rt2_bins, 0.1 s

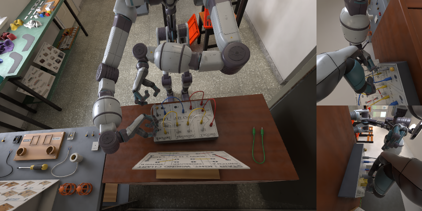R 754 -131 86, 11 87 -49, -94 25 23, 0, tips 22 43 133, 28 67 135, 9 56 79. L 626 -153 153, 65 55 -52, -64 77 0, 28, tips 24 -24 133, 25 -91 135, 9 -54 93. Base. Camera 1030 -27 799, -49 -12 -86, 3 99 -16

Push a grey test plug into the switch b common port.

0 128 128 127 128 128 128 255 128 128 128 128 128 128 128 128 128 128 128 128 128 128 128 195 128 128 128 128 128 128 128 128 128 128 128 128
